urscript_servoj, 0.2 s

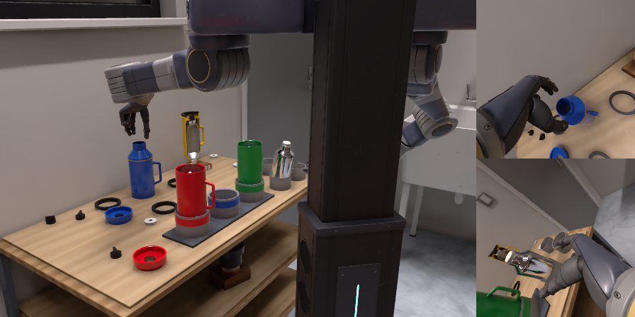R joints 45 52 -127 46 -114 -41 -77, 614 -172 102, 42 90 -10, 89 -43 -16, 96, tips 15 -13 123, 24 106 124, 7 107 125, -10 40 66, -22 39 59. L joints 39 79 -85 44 50 -61 53, 692 420 240, -1 -1 -100, -77 -64 1, 68, tips 15 -5 124, 24 -88 125, 7 -89 125, -10 -40 66, -22 -39 59. Torso joints 669. Base. Camera -784 312 615, 94 -15 -31, -16 -99 -1
servoj([0.7808, 0.9111, -2.2082, 0.8037, -1.9932, -0.7072, -1.3489]) # right
rq_move(0) # right
set_thumb([0.015, -0.013, 0.123]) # right
set_index([0.024, 0.106, 0.124]) # right
set_middle([0.007, 0.107, 0.125]) # right
set_ring([-0.010, 0.040, 0.066]) # right
set_little([-0.022, 0.039, 0.059]) # right
servoj([0.6731, 1.3751, -1.4768, 0.7693, 0.8703, -1.0717, 0.9334]) # left
rq_move(73) # left
set_thumb([0.015, -0.005, 0.124]) # left
set_index([0.024, -0.088, 0.125]) # left
set_middle([0.007, -0.089, 0.125]) # left
set_ring([-0.010, -0.040, 0.066]) # left
set_little([-0.022, -0.039, 0.059]) # left
set_torso([0.669])
set_base([0.000, 0.000, 0.0000])

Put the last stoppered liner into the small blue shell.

servoj([0.7262, 0.8799, -2.1588, 0.7276, -1.9953, -0.7163, -1.4774]) # right
set_thumb([0.015, -0.013, 0.122]) # right
set_middle([0.007, 0.108, 0.125]) # right
set_little([-0.021, 0.039, 0.059]) # right
servoj([0.6737, 1.3752, -1.4768, 0.7703, 0.8703, -1.0721, 0.9336]) # left
rq_move(74) # left
set_middle([0.007, -0.088, 0.125]) # left
set_little([-0.021, -0.039, 0.059]) # left
